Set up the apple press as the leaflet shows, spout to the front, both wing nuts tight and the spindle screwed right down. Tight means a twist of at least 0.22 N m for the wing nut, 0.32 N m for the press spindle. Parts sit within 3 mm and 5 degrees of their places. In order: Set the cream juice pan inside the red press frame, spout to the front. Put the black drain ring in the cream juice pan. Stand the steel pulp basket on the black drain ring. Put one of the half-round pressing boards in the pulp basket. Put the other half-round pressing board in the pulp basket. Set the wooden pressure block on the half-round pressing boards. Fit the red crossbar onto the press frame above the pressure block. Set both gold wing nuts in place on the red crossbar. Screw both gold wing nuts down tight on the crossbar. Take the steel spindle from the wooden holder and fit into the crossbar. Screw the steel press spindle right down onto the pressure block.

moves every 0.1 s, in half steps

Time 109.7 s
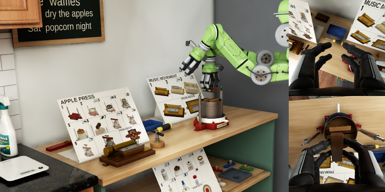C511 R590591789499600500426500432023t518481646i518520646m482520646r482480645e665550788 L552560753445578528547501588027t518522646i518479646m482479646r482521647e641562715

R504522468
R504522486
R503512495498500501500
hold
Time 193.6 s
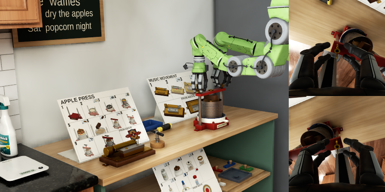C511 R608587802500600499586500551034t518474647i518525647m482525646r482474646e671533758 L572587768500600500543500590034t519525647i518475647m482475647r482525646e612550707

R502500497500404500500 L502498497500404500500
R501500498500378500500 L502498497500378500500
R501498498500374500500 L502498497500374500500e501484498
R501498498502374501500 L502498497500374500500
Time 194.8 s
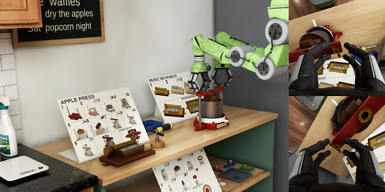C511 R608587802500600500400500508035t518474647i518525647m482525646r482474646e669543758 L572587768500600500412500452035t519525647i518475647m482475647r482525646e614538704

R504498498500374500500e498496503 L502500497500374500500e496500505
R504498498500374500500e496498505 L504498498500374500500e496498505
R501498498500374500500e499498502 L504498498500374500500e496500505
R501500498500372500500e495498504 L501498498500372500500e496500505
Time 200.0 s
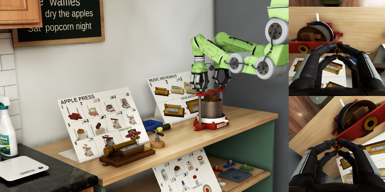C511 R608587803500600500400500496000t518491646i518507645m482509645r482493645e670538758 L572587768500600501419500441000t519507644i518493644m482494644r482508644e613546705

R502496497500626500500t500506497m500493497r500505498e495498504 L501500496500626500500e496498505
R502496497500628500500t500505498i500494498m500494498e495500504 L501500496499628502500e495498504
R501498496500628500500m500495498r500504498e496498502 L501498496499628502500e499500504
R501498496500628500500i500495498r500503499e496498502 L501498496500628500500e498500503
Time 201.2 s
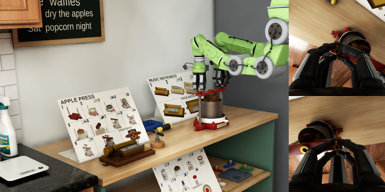C511 R608588803500600500581500558000t518491646i518507645m482509645r482493645e671534757 L572588768500600500535500594000t519508644i518493644m482494644r482508644e613548706

Rt500504498i500495498m500495498r500504498 L502498497500532500500i500519490m500518490
Ri500496498m500496498r500502499
Rt500503499i500497499m500497499r500501500
R502498497500500500500
Ri500495498m500496498r500503499
hold
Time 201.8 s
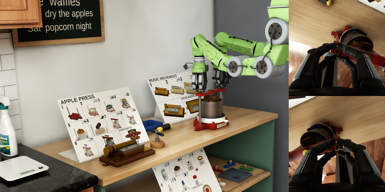C511 R608587802500600500589500546001t518491646i518507645m482510645r482493645e671533757 L572588768500600500548500588000t519508644i518493644m482494644r482508644e613550707

Rt500503499i500497499m500497499r500501499 L504498495
Rt500502499i500498500m500498500
Rm500499500r500499500
R502498497i500498499
hold
Rt500501500i500499500m500499500 Lt500494498i500509496m500509496r500490496
Rt500501500i500500501m500499500 Lt500501500i500501500m500501500r500499500
Rt500499500i500501500m500501500r500499500 Li500499500m500499500r500501500
Rt500498500i500502500m500502500r500498500 Lt500501500i500498500m500498500r500501500
Rt500497500i500503500m500503500r500497500 Lt500501499r500501499
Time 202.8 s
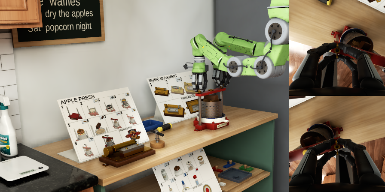C511 R608587802500600500589500547003t518490647i518509646m482511646r482491645e671533757 L572587768500600500548500588002t519510645i518492645m482493645r482510645e613550706

Rt500497500i500503500m500503500r500497500 Lt500502500i500497500m500497500r500502500
Rt500491500i500510500m500509500r500490501 L502498497t500511501i500490501m500489501r500510501
Rt500487500i500514500m500513500r500486501 Lt500514501i500486501m500485501r500515501
Ri500513500m500511500 Lt500512501i500487501m500486501r500512501
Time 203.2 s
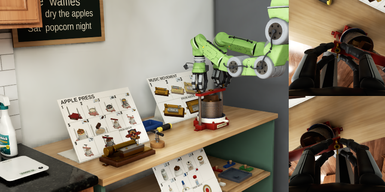C511 R608587802500600500589500546020t518481647i518517646m482519646r482483646e671533757 L572588767500600500548500588019t519519646i518484645m482484645r482518646e613550706

Rr500492501 Li500491501m500491501r500507501
Lt500502501
Lm500498501
R501498498500474500500e495510504 L502498497500472500500
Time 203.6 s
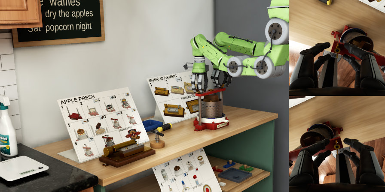C511 R608587802500600500589500546035t518475647i518525646m482525646r482475647e671533757 L572588767500600500548500588034t519525647i518475646m482475646r482525647e613550706

R502498497500426500500 L502498497500426500500
R502498497500388500500 L501498498500388500500
R502498497500374500500e495526504 L501498498500376500500
R501500498500372500500 L502498497500374500500
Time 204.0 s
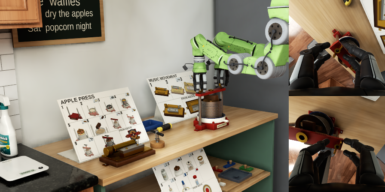C511 R608587802500600500541500591035t518475647i518525646m482526646r482475647e670537758 L572588768500600500483501599034t519525647i518475646m482475647r482525647e613547706

R501500498500374500500 L502498497500374500500
R501498498500374500500e494508505 L501498498500372500500e501484498
R504498498500374500500 L502500497500374500500
R504498498500374500500 L502500497500374500500
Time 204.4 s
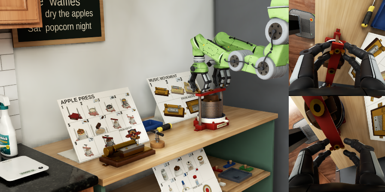C511 R608587802500600500454500589035t518475647i518525646m482526646r482475647e670540758 L572588767501600500413501548034t519525647i518475646m482475647r482525647e614543704

R504500498500372500500 L502498497500374500500
R501500498500374500500 L501496498500374500500
R501498498500374500500e495510504 L501498498500374500500e499484502
R501498498500374500500e496504505 L503498500500372500500e498492503
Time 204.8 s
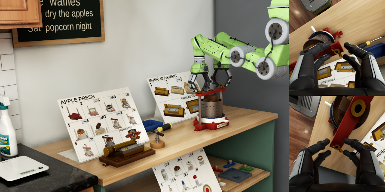C511 R608587802500600500405500531035t518475647i518525646m482526646r482475647e669544758 L572588767500600500404500473034t519525647i518475646m482475647r482525647e614538703

R502498497500372500500e496500505 L502498497500372500500e499498504
R502498497500372500500e499500502 L502498497500374500500e498500503
R502498497500374500500e496498505 L502498497500374500500e496500505
R503500500500374500500e494498505 L501498498500374500500e496498505
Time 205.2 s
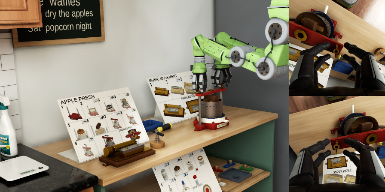C511 R608587802500600500424500435035t518475647i518525646m482526646r482475647e669544758 L572588767500600500472500404034t519525647i518475646m482475647r482525647e615538703

R503498500500374500500e498498503 L501498498500374500500e496500505
R501498498500372500500e498496503 L501500498500374500500e496502505
R502498497500372500500 L504498498500372500500e498498503
R502498497500374500500e495508504 L502496497500372500500e498498503
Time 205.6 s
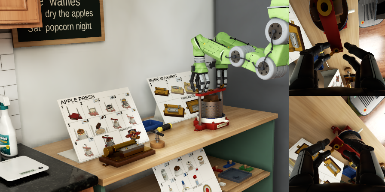C511 R608587802500600500503500400035t518475647i518525646m482526646r482475647e669544759 L572588768500600500558500418034t519525647i518475646m482475647r482525647e615538704

R502498497502374501500e495502504 L502498497500374500500e498502503
R501496498502374501500e499494502 L501498498500374500500e498498503
R501498498500372500500e499494502 L501500498500372500500e498498503
R502500497500372500500e495494504 L502498497500372500500e498500503
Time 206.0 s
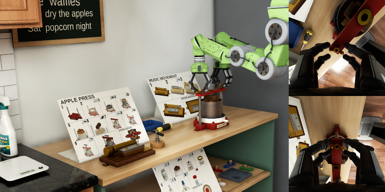C511 R608587802500600500580500440035t518475647i518525646m482526646r482475647e669544759 L572587768500600500600500494034t519525647i518475646m482475647r482525647e614538704

R502500497500374500500e499498502 L502500497500374500500e498502503
R502498497500374500500e498500503 L501498498500374500500e499498502
R501498498500372500500 L501498498499372502500
R501498498502400501500 L502498497499400502500
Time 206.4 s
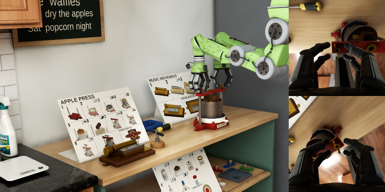C511 R608587802501600500599500514035t518475647i518525646m482526646r482475647e669545759 L572587768501600500575500566034t519525647i518475646m482475647r482525647e614536704

R503498500502448501500 L504500498502448501500
Le495516504
L501498498500498500500e495518506
hold
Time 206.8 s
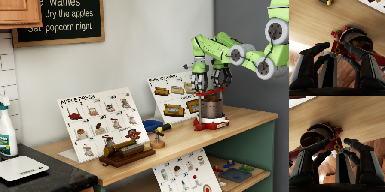C511 R608587803500600500588500547035t518475647i518525646m482526646r482475647e667551760 L572588768500600500548500588034t519525647i518475646m482475647r482525647e615537703

hold
hold
Rt500506500i500495500m500495500r500506500 Lt500494500i500505501m500506500r500494500
Rt500511500i500489500m500490500r500511500 Lt500488500i500510501m500511500r500489500
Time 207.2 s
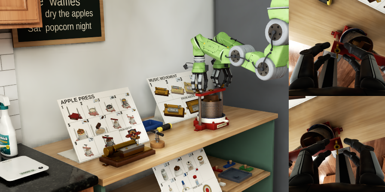C511 R608587803500600500589500546033t518476647i518525646m482525646r482476647e667551760 L572587768500600500548500588033t519524647i518476646m482475647r482524647e614537704

Rt500512500i500489500m500489500r500512500 Lt500488500i500511500m500512500r500488500
Ri500489500m500489500r500508500 Lt500495500i500506500m500506500r500494500
Rt500505500i500495500m500496500r500506500 Lt500490496i500515494m500514494r500485494
Rt500503500i500495500m500496500 Lt500497500i500502500m500502500r500498500
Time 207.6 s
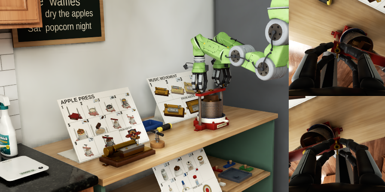C511 R608587803500600500589500546009t518488647i518513647m482513646r482487647e667551760 L572587768500600500548500588010t519513646i518487646m482487646r482513646e614537704

Rt500503499i500496499m500496499r500505498 L502498497t500496499i500506498m500506498r500494498
Rt500509496i500487494m500487495r500514494 Lt500488494i500517492m500517492r500481491
Rt500501500i500499500m500499500r500502500 Lt500478487i500531481m500531481r500468480
Rt500505498i500494498m500494498r500506498 Lt500481489i500526484m500525484r500472483
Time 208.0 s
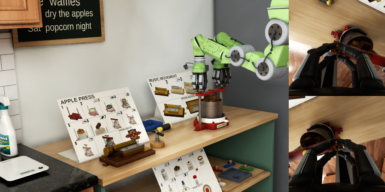C511 R608587803500600500589500546002t518490646i518508645m482510646r482492646e667551760 L572588768500600500548500588000t519508644i518494644m482494643r482508644e614537704

Rt500508496i500490496m500489495r500510495 Lt500484491i500522487m500521487r500475485
Rt500508496m500489495r500510495 Lt500486492i500519489m500519489r500478487
R502498497500526500500t500506498i500493497m500492497r500507497 L502496497500528500500t500486493i500518490m500518490r500479488
R502498497500574500500t500505498i500494497m500493497 L502498497500576500500t500487493
R502498497500612500500i500495498m500494497r500506498 L502498497500612500500m500517491r500479489
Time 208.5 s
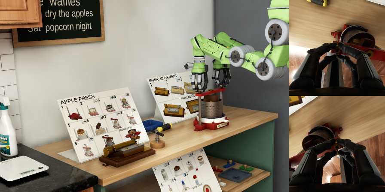C511 R608587803500600500597500526000t518491646i518507645m482509645r482493645e668550760 L572588768500600499566500575000t519508644i518493644m482494643r482508644e614538704

R502498497500626500500t500504498r500505498 L502498497500624500500i500518491
R502498497500626500500i500496498m500495498r500504498 L502498497500626500500i500517491r500480489
R502498497500626500500t500503499 L502498497500628500500t499488494
R502498497502628501500t500504499m500494498 L502498497500628500500
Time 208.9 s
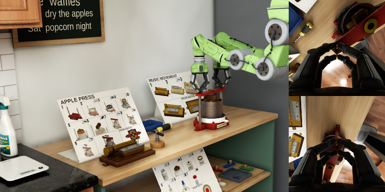C511 R608587803500600500587500451000t518491646i518507645m482510645r482493645e669545759 L572588768500600499600500507000t519508644i518493644m482494644r482508644e614542704

R501498496502628501500t500505498i500495498m500493497r500505498 L504498495500626500500
R501498496500626500500i500494498m500492497 L505498496500626500500
R501498496500626500500i500495498m500494497r500504498 L504498495500628500500
R502498497500626500500t500504499m500494498e499482502 L504498495500628500500t500490495m500517491r500482491e496504505
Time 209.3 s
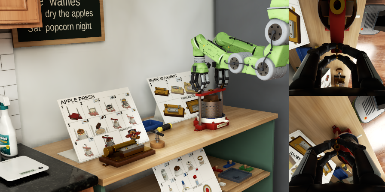C511 R608588803500600500504500400000t518491646i518507645m482510645r482493645e670539758 L572588768499600500559500419000t518507644i518493644m482493644r482507644e614546705

R501498496500626500500r500504499 L504498495500628500500
R501498496500628500500i500496498m500495498e496496505 L504498495498628499500i500517491e498496503
R502498497502628501500t500503498i500497499m500496498r500503499e495502504 L504498495498626499500r500483491e495494506
R502498497502626501500t500502498i500498499m500498499r500502499e496502505 L505498494500626500500m500517491e496496505
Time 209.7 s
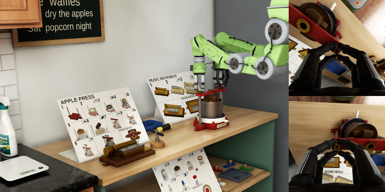C511 R608588803500600500424500435000t518491646i518507645m482510645r482493645e671538758 L572588768500600500474500404000t518507644i518493644m482493644r482507644e613546705

R502498497500626500500t500501499i500499500m500499500r500501500e495500504 L505498494500628500500t500490495e499498502
R501498496500626500500t500503499i500498499m500496499r500502499e494500505 L505498494500628500500e498500503
R502498497500628500500t500507498i500494498m500492497r500506497e495498504 L505498494500626500500e498500503
R502498497502628501500t500509496i500492496m500489495r500509495e496500505 L503498492500626500500t500490495i500516492m500516492r500484491e498498503
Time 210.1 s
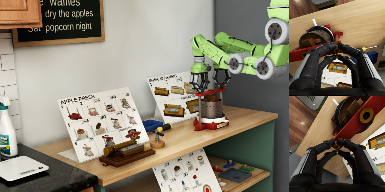C511 R608588803501600500402501518001t518490646i518507645m482510645r482493645e670538758 L572588768500600501408500460000t518508645i518493644m482493644r482508644e613546705

R502498497502626501500t500508497i500493497m500491496r500509496e496502505 L503498492500628500500e498496503
R502498497500626500500t500506497i500494497m500493497r500507497e496500505 L503498492499628502500e496500505
R502498497500626500500t500505498i500495498m500494498r500506498e495498506 L502498494499626502500e496500505
R502498497500628500500t500504498i500496498m500495498r500505498e496502505 L500498493500626500500e498498503
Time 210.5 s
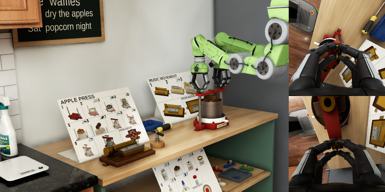C511 R608588803500600500443501582000t518491646i518507645m482509645r482493645e670538758 L572588768500600500407500537000t518508645i518493644m482494644r482508644e613546705

R502498497502628501500e495504504 L500498493500626500500e496496502
R502498497502628501500i500496499e496500505 L500498493500628500500e496498505
R502498497500626500500e495498504 L502498494500628500500r500482491e496498505
R502498497500628500500t500505498i500495498m500493497r500506498 L501498496500628500500
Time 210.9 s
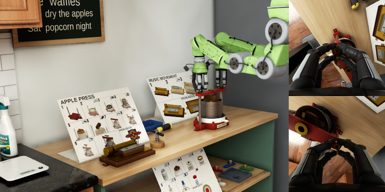C511 R608588803500600500539500592000t518491646i518507645m482510645r482493645e670538758 L572588768501600500482500598000t518508645i518493644m482494644r482509644e613546705

R502498497500628500500 L501498496500626500500
R502498497500602500500 L501498496502600501500
R502498497500552500500m500494498r500505498 L501498496502552501500
Ri500496499 L501498496500516500500
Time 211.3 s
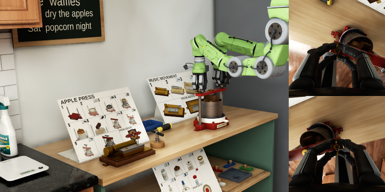C511 R608588803500600499588500547000t518491646i518507645m482510645r482493645e671534758 L572588768500600500547500588000t518508645i518493644m482494644r482509644e613551706

Rm500495498r500504498
R502498497500500500500t500504498i500497499
hold
Rt500503499r500503499
Rt500502499i500499499m500498499r500502499 Lt500495498i500508497m500508497r500490496
Rt500501500i500500501m500500501r500501500 Lt500499500i500501500m500501500r500499500
Rt500499500i500501500m500501500r500499500 Lt500501500i500499500m500499500r500501500
Rt500498500i500502500m500502500r500498500 L502498497t500501500i500498500m500498500r500501500
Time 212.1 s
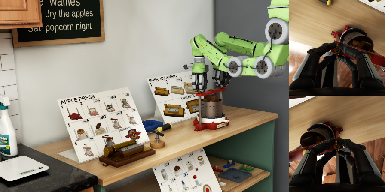C511 R608588803500600499588500547003t518489646i518508646m482511646r482492646e671534758 L572588768500600500548500588002t518510646i518492644m482493644r482510645e613550706

Rt500498500i500502500m500502500r500498500 Lt500502499i500498499r500502499
Rt500497500i500503500m500503500r500497500 Lt500502500i500497500m500497500r500502500
Rt500492500i500510500m500509500r500490500 Lt500510500i500490501m500490501r500510500
Rt500487500i500515500m500513500r500485500 Lt500513501i500486502m500485502r500513501
Ri500513501r500486501 Li500487502m500486502
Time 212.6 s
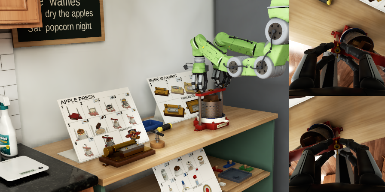C511 R608588802500600499588500547019t518481646i518516646m482518646r482484646e671534758 L572588767500600500548500588019t518519646i518484645m482484645r482518645e613551706

Ri500509501 Lt500506501r500507501
Lt500503501i500495501
hold
R501498498500474500500 L501498498500472500500m500499500
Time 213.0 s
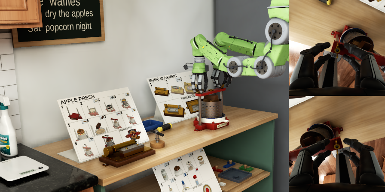C511 R608588802500600499588500547034t518475646i518525647m482525646r482475647e671534758 L572588767500600500548500588034t518525647i518475646m482476646r482525646e613551706

R501498498500426500500 L502498497500424500500
R501498498500388500500 L502498497500388500500
R501498496502374501500 L502498497500376500500
R502498497502374501500 L502498497500374500500e501484498
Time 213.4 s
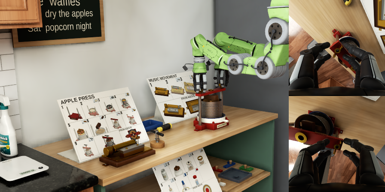C511 R608588803500600500541500591034t518475646i518525647m482525646r482475647e670537758 L572588768501600500483500599035t518525647i518475647m482475646r482525646e613547705

R502500497500374500500 L502498497500374500500
R503500500500374500500 L501498498500374500500
R501498498500374500500 L501498498500374500500
R502500497500374500500 L501500498500374500500
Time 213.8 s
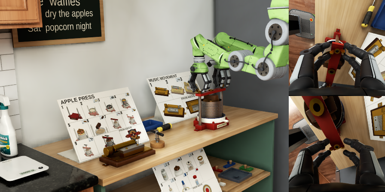C511 R608588803500600500454500589034t518475646i518525647m482525646r482475647e670542758 L572588768501600500413500549035t518525647i518475647m482475646r482525646e614543704

R502498497500372500500 L502500497500372500500
R502498497500372500500 L502496497500374500500
R503498500500374500500e494508505 L502498497500374500500e499486502
R501498498500374500500e496498505 L503498500500374500500e496496505
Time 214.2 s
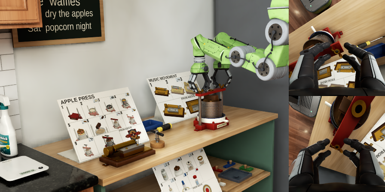C511 R608588802500600500402500519034t518475646i518525647m482525646r482475647e669545759 L572588767500600501408500462035t518525647i518475647m482475646r482525646e615538703

R501498498500374500500e498492503 L501500498500374500500e498500506
R501498498500374500500e498492503 L501498498500374500500e496500505
R504500498500374500500e499496502 L502498497500372500500e496500505
R502498497500372500500e498498503 L502498497500372500500e496498505
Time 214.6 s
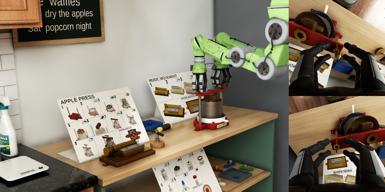C511 R608588803500600500423500436034t518475646i518525647m482525646r482475647e669544759 L572588767500600500472500404035t518525647i518475647m482475646r482525646e615538703

R502498497500372500500e496496502 L502498497500374500500e496500505
R502498497500374500500e496498502 L501498498500374500500e496500505
R501500498500374500500e496500502 L501498498500372500500e496498505
R501500498502372501500e494500505 L501498498500372500500e498498503
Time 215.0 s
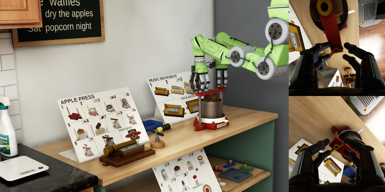C511 R608588802500600500502500400034t518475646i518525647m482525646r482475647e669544759 L572588767500600500558500418035t518525647i518475647m482475646r482525646e614538704

R501498498502372501500e499498502 L502498497500374500500e498502503
R502498497500374500500 L502498497502374501500e498500503
R502498497500374500500e494506505 L502500497502374501500e499498502
R502498497500374500500e495500504 L502500497500372500500e496500505
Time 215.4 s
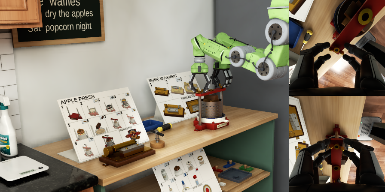C511 R608588802500600500580500440034t518475646i518525647m482525646r482475647e669545759 L572588767500600500600500494035t518525647i518475647m482475646r482525646e615538703

R503496500502374501500 L503498500500374500500
R504500498500372500500 L501498498500372500500
R502498497500372500500 L501496498500374500500
R501498498500400500500 L502498497500400500500
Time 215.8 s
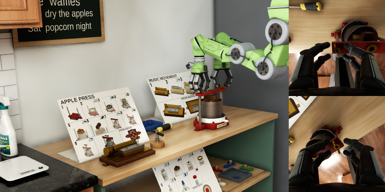C511 R608588802500600500597500525034t518475646i518525647m482525646r482475647e668547759 L572588767500600500567500574035t518525647i518475647m482475646r482525646e615534703

R501498498500448500500 L502498497500448500500
L503498500502484501500
L501498498
hold
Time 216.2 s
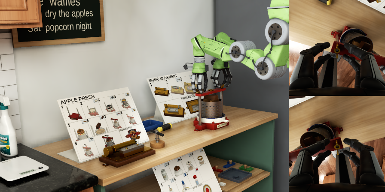C511 R608588802500600500588500547034t518475646i518525647m482525646r482475647e667551760 L572588768500600500547500588035t518525647i518475647m482475646r482525646e615533703

hold
Rt500505500i500495500m500495500r500506500 Lt500494500i500506500m500505501r500496501
Rt500510500i500489500m500490500r500511500 Lt500488500i500511500m500510501r500490501
Rt500511500i500488500m500489500r500512500 Lt500487500i500512500m500512500r500489500
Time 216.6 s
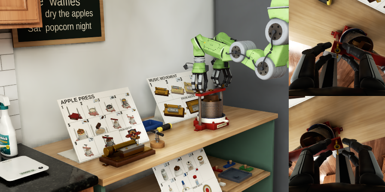C511 R608588802500600500589500546026t518479646i518521647m482522646r482479647e667551760 L572588767500600500548500588025t518520647i518479647m482479647r482522647e615533703

Rt500511500i500489500m500489500r500511500 Lt500495500r500491500
Rt500504500i500495500m500496500r500506500 Lt500490496i500514495m500515494r500485494
Rt500504500i500496500m500496500r500504500 Lt500497500i500502500m500502500r500498500
Rt500502499i500495498m500496499r500505498 Lt500496498i500505498m500505498r500494498
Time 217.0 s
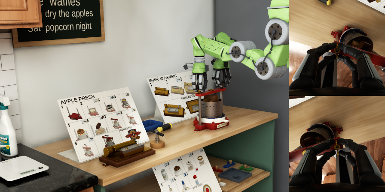C511 R608588802500600500589500546006t518489646i518511647m482512646r482489647e667551760 L572588768500600500548500588003t518510646i518491645m482491645r482511645e615533703

Rt500508496i500487494m500488495r500513494 L502498497t500488495i500516493m500516493r500482492
Rt500501500i500498499m500499500r500502499 Lt500481489i500528484m500527484r500471483
Rt500504499i500495499m500495498r500505499 Lt500484491i500523487m500522487r500476486
Rt500508497i500490496m500488495r500510496 Lt500487493i500519490m500519490r500479489
Rt500511495i500484493m500483492r500515493 Lt500489494i500517491m500516491r500482490
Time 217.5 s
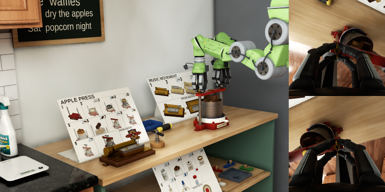C511 R608588802501600500589500546000t518491646i518507645m482510646r482494645e667551760 L572588768500600500548500588000t518508645i518493644m482494644r482508645e615533703

R502498497500526500500t500508496i500488494m500486494r500512494 L502498497500528500500t500489495i500516492m500515492r500483491e495516506
R502498497500574500500t500506497i500491496m500490496r500508496 L502498497500574500500t500490495i500515492
R502498497502612501500t500504498i500494497m500493497r500506497 L502498497500612500500m500514493r500483492
R502496497502626501500i500495498m500494498r500504498 L502498497500626500500i500514493r500484492
